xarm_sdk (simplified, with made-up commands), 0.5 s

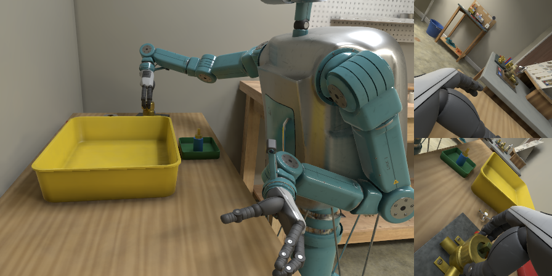R 513 -526 81, 1 1 -100, 18 98 1, 45, tips 16 16 125, 22 76 125, 4 76 126. L 362 399 78, 88 46 -13, 47 -87 17, 96, tips 15 12 123, 21 -106 124, 4 -106 125. Base. Camera 522 797 390, -18 -93 -33, -98 18 4
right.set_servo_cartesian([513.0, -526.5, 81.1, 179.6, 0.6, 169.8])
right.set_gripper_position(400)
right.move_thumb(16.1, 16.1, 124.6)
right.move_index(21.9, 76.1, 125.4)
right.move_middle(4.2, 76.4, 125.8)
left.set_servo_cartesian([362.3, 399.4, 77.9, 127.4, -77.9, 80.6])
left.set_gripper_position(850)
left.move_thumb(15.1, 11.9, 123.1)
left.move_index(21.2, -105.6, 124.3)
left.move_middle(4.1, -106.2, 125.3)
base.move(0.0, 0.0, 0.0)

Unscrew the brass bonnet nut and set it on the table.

right.set_servo_cartesian([511.2, -528.3, 79.9, 180.1, -0.2, 169.8])
right.set_gripper_position(268)
right.move_thumb(16.7, 43.1, 118.4)
right.move_index(20.2, 58.9, 122.3)
right.move_middle(4.3, 66.1, 123.2)
left.set_servo_cartesian([362.1, 399.5, 78.1, 126.9, -77.9, 81.1])
base.move(-0.1, 0.1, 0.0)
